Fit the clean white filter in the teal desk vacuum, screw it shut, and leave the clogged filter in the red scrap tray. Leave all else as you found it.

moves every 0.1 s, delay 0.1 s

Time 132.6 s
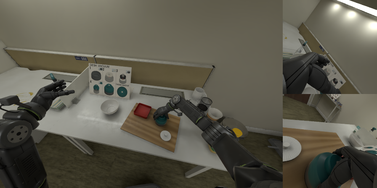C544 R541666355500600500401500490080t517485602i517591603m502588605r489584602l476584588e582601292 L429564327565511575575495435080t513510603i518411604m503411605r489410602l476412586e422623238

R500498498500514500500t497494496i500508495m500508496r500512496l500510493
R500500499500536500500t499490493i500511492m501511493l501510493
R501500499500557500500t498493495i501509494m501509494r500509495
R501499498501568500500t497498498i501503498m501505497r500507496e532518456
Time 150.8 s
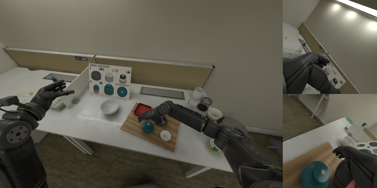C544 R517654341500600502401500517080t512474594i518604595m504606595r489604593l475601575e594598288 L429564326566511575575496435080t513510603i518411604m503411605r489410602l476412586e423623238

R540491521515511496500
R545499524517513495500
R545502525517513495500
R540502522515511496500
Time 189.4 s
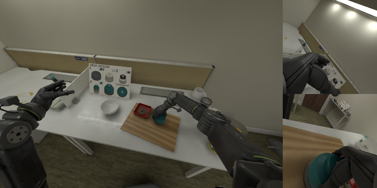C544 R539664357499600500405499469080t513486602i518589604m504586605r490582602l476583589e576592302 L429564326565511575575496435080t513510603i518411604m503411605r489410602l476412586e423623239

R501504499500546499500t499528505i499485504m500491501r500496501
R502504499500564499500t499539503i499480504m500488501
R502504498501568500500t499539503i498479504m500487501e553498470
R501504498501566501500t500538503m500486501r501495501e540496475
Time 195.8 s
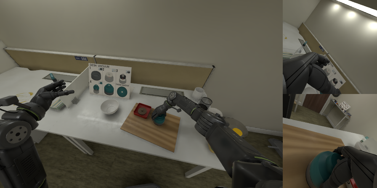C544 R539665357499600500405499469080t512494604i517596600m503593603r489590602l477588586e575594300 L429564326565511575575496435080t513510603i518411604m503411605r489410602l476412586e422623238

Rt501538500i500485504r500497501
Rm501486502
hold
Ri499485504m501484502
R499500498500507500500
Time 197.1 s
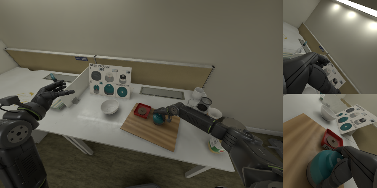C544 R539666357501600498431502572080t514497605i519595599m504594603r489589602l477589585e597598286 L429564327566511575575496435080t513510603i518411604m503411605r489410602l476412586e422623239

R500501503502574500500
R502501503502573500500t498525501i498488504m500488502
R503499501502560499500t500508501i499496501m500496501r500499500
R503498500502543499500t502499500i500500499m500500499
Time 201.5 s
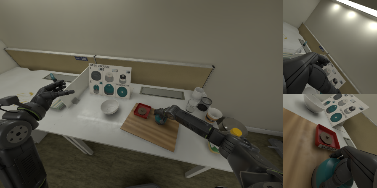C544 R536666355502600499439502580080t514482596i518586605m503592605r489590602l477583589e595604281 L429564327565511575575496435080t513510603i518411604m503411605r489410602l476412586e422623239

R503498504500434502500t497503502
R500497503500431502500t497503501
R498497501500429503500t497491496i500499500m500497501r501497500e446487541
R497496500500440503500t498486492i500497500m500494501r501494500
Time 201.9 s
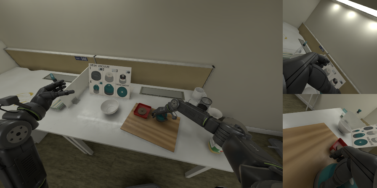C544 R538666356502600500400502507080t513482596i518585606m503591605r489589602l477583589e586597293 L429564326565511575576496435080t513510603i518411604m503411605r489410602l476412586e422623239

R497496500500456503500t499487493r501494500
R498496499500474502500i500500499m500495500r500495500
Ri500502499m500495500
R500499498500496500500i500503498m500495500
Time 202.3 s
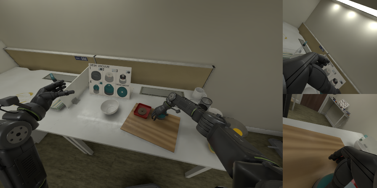C544 R537666356499600500405500469080t514469589i518579607m503585605r490583602l477583589e576594300 L429564326565511575576496435080t513510603i518411604m503411605r489410602l476412586e423623238

R500501499500501500500t499501501i500507498m501500500
R500502499t499509507i500501500m500498500
Rt499519511i500492501m500494500
Rt500528514i499484502m500490500
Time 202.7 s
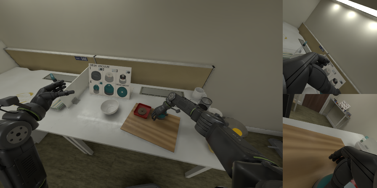C544 R537666356499600500405500469080t514472592i517580607m503582605r489582602l477583589e575594300 L429564326565511575575496435080t513510603i518411604m503411605r489410602l476412586e423623238

Rt499526511i500485501m500492500
Rt499525507i500489499m500493499
Rt499527501i500493497m500497499
Rt497499499i500518497m500509500
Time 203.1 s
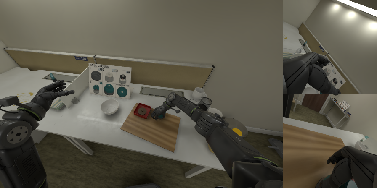C544 R537667356499600500405500469052t515502606i517562608m503571605r489582602l477583589e575594300 L429564326565511575575496435080t513510603i518411604m503411605r489410602l476412586e423623238

Rt497491498
Rt496484498
R500499498t497489498
Rt498493499
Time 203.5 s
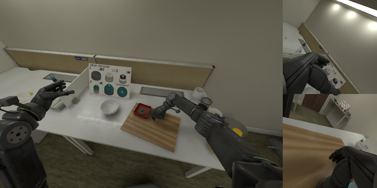C544 R537667356499600500405499469071t513497604i517581605m503581605r489582602l477583589e575594300 L429564326565511575575496435080t513510603i518411604m503411605r489410602l476412586e423623238

hold
Rt499500500
Rt501504501
Rt501505501
R500499498t501498500i500506500m500506500r500505500l500504498
R501498497500499500500t501491497i500511497m500512498r500511499l500507496
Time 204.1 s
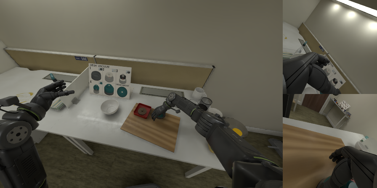C544 R537667356499600500405499469073t512496604i517582605m503581605r489582602l477583589e575594300 L429564326565511575575496435080t513510603i518411604m503411605r489410602l476412586e423623238

R501496496t500486494i500514494m500516495r500515496l499512492
R501495496t501484492i500513492m500514493r500516492l499514489
R500489497500501500500t497484490i501520487m500516490r500517488l498513488
R500478498t499487490i500514490m500511492l498512488
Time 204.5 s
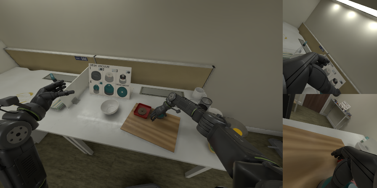C544 R537666355499600500405499468080t513479598i517597600m503599600r489600596l476596580e576594300 L429564326565511575575496435080t513510603i518411604m503411605r489410602l476412586e423623238

R500466499t500492493i500510492m500510493r500508494l498508491e522484502
R500457499t502496496r500504497e525479503
R501458501500502500500e521481502
R502466504499508500500i500500499
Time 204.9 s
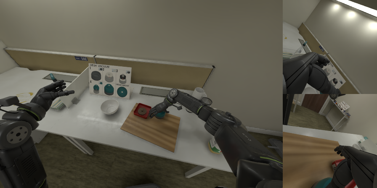C544 R537653355500600500405500470080t513469589i517610590m503611591r489611588l475604571e585588300 L429564326566511575575496435080t513510603i518411604m503411605r489410602l476412586e423623238

R503478509499514500500
R504488513500519500500
R505495515500522500500
R505498516500524500500
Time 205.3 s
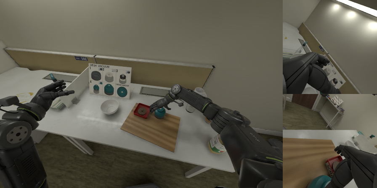C544 R538648359500600500401500484080t513469589i518610590m503611591r489611588l474604571e588587299 L429564326565511575575496435080t513510603i518411604m503411605r489410602l476412586e423623238

R504499516500524501500
R505500516500524500500
R505499516501524500500
R505499517501524500500
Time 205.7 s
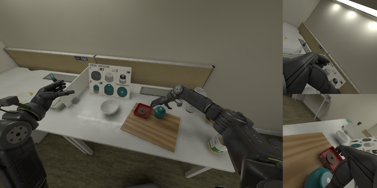C544 R540648365500600499401500515080t513469589i518610590m503611591r489611588l474605571e590587298 L429564326565511575575496435080t513510603i518411604m503411605r489410602l476412586e422623238

R504499516501522500500
R503499513501519500500
R502499509500514500500
hold
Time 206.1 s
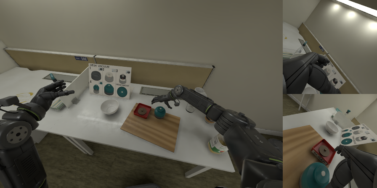C544 R541648370500600500407500537080t513469589i518610590m503611591r489611588l474605571e591587297 L429564326565511575575496435080t513510603i518411604m503411605r489410602l476412586e422623238

hold
hold
hold
R500505499t500505504i500495504m500494504r500495504l501496505
R500512499
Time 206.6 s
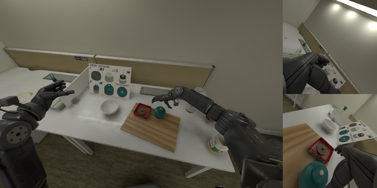C544 R541648370500600500408500540080t513469589i518610590m503611591r489611588l474604571e591587297 L429564326565511575575496435080t513510603i518411604m503411605r489410602l476412586e422623238

R500519499m500494504r500495504
R499524500i500496504m500495504r500495504l501496504
R500529499t499501501r500495504
R499532499t499502502i500496504m500497503
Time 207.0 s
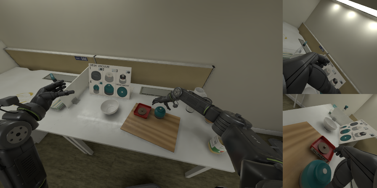C544 R541653371500600500408500540080t513473593i517605594m503604596r489605593l476600576e589589297 L429564326565511575575496435080t513510603i518411604m503411605r489410602l476412586e422623238

R500531499t500503502i500497502
R500526499t500505504i500495503m500496503r500496502l500498502
R500516499t500511506i500490505m500491505r500491506l500493506
R500508499501499500500t500510506i500487507m500487506r500488506l500490508
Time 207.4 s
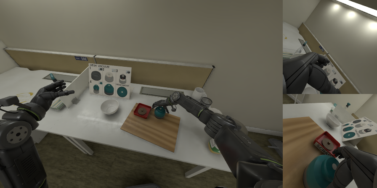C544 R541663371500600499408500540080t513477596i517600598m503600599r489601596l476597578e583594297 L429564326565511575576496435080t513510603i518411604m503411605r489410602l476412586e423623238

R500502498501500500500t500509505i500488506m500487504r500488505l500491507
Rt500506503i500491503m500490502r500490502l500494504
Rt500502501i501500500m500496501r500496501l501496502
Rt501510503i500497501r500496500l500497502
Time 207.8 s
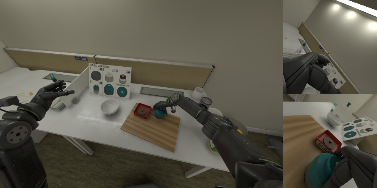C544 R541665371499600500408499540080t512486602i517589604m503587605r489587602l476586587e582595297 L429564326565511575575496435080t513510603i518411604m503411605r489410602l476412586e423623238

Rt501525505i500489503m500493501
Rt502538504i499480505m500488501
Rt502541502i499477504m500486500r500494501
Rt502543502i499475504m501483500l501499501
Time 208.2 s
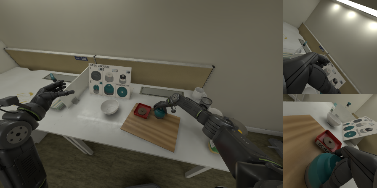C544 R541665371500600500408500540080t512489603i518589604m503587605r489584602l476583588e582594297 L429564326565511575575496435080t513510603i518411604m503411605r489410602l476412586e422623238

R499497497500499500500t502542502l501497501e503496502
R499492494500496500500
R500489487500491500500
R500490481500486500500
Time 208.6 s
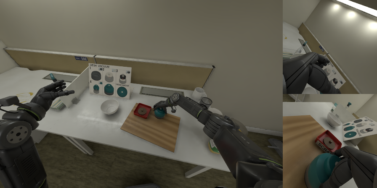C544 R541664370500600500407500538080t513489603i518588604m503587605r489583602l478578591e584593297 L429564326565511575575496435080t513510603i518411604m503411605r489410602l476412586e422623238

R500494474500481500500
R500496471500479501500
R500498471500478501500
R500498473500479500500
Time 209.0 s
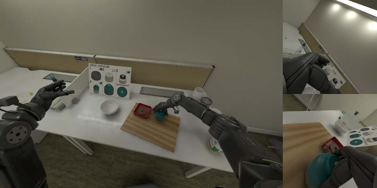C544 R541662363500600500402500521080t513489603i518588605m503587605r489582602l478577591e588593295 L429564326565511575575496435080t513510603i518411604m503411605r489410602l476412586e422623238

R500502477500482500500t499542502r501495500l499503499
R499507484500488500500
R500511490
R499509495499497500500
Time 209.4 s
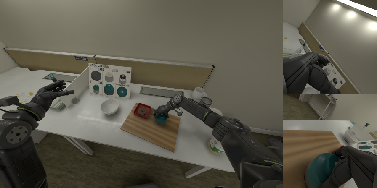C544 R541663356500600500400500500080t513489603i518588605m503587605r489582602l477579590e590594294 L429564326565511575575496435080t513510603i518411604m503411605r489410602l476412586e422623238

R500505498
hold
R500503498500500500500
Rr502494501
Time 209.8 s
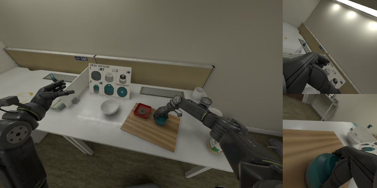C544 R541665355500600500400500497080t512489603i518588605m503586605r489582602l477580590e588595294 L429564326565511575575496435080t513510603i518411604m503411605r489410602l476412586e423623238

hold
hold
R500509499500504500500
R500514499500510500500
R501515498500525500500
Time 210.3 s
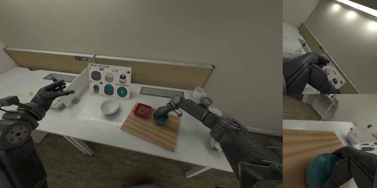C544 R541665355500600500400500498080t512489603i518588605m503586605r490582602l477580590e588595294 L429564326565511575575496435080t513510603i518411604m503411605r489410602l476412586e422623239

R501515498500539500500t502545502i499477504m500486500r500495500e524504481
R502515498499550500500
R502515498499553500500
R501515498499548501500
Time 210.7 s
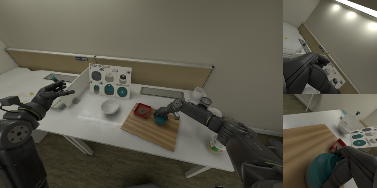C543 R541666357501600501406500533080t511488603i519589604m504586605r490582602l477580590e595595291 L429564327566511575575496435080t513510603i518411604m503411605r489410602l476412586e423623240

R501514497500540501500
R500514497500535501500
R500514497500533500500
R501514498499533500500
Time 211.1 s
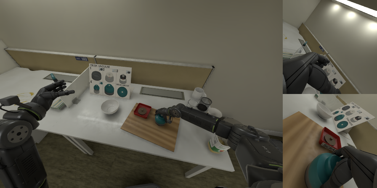C543 R541666356500600501436500577080t510488603i518589604m503587605r489583602l477580590e600596285 L429564327566511575575496435080t513510603i518411604m503411605r489410602l476412586e423623240

R501514498500533500500
R502514498500533500500
R502514498500533500500
R502514498500533500500
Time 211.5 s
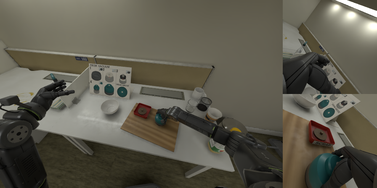C543 R541666356500600501464499593080t509489603i519589604m503587605r489583602l477580590e598601282 L429564327565511575575496435080t513510603i518411604m503411605r489410602l476412586e423623240

R501514498500533500500
R501514497500533500500
R501514497499533500500
R501514497499533500500
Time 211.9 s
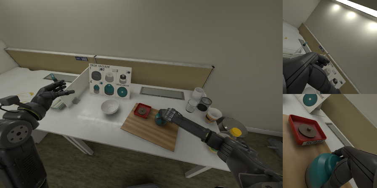C543 R541666357500600501504499600080t509489603i519589604m503587605r489583602l477580590e591609279 L429564327565511575575496435080t513510603i518411604m503411605r489410602l476412586e423623240

R501514497499531499500
R501514497500523499500
hold
hold
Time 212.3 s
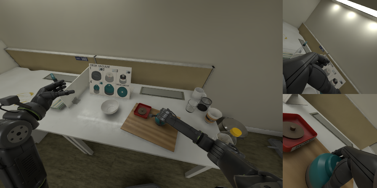C544 R541666357500600501532499595080t506489602i520589604m504587605r490584602l477580590e585612279 L429564327565511575575496435080t513510603i518411604m503411605r489410602l476412586e423623240

hold
hold
R502507497499502500500t503522504i498488503m500492501r500497501
R502500497499503500500t499500500i500499500m500500501r500500501e502499501
R502499497t500499500i500501500m500501500r500501500l500501500
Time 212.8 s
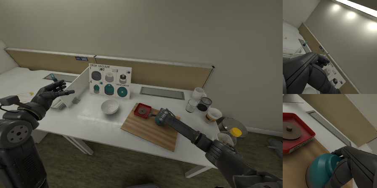C544 R541666356500600501536499593080t505489602i520589604m504588605r490584602l477580590e584612279 L429564327565511575575496435080t513510603i518411604m503411605r489410602l476412586e423623240

R502499497500501500500t500498499i500501500m499501500r500501500l500502499
R501499497500499500500t500498499i499502499m499501500r500502500l500503499
R501499498500495500500t500497499i499501499m500502500r500503500l500503498
R500500498500477500500t502493497i498509495m500509495r500511496l499511493
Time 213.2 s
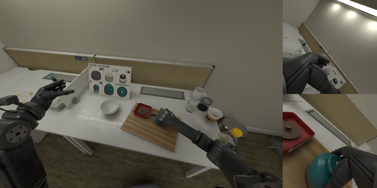C544 R541665355500600500537500593080t505487601i521592603m504590605r489586602l477581589e585612278 L429564326565511575575495435080t513510603i518411604m503411605r489410602l476412586e422623239

R500500499500456500500t506492496i498511492m500510494r500511495l500515490
R501500499500440500500t505495497i498511491m499508495r500510495e541470503
R501499499500433501500t504497498i499504496r500506497l500507495
R501499499500433501500t502500500i499500500
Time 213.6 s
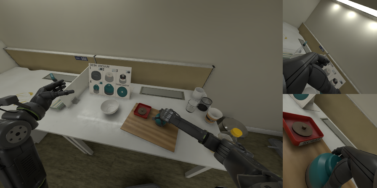C544 R541666355501600499499501600080t510478597i518600597m504600599r489598597l477596580e593607278 L429564326566511575575496435080t513510603i518411604m503411605r489410602l476412586e422623239

R502498499500435502500i500498502
R503498501501438502500t501500499
R504497502501440502500
R502496503501439502500
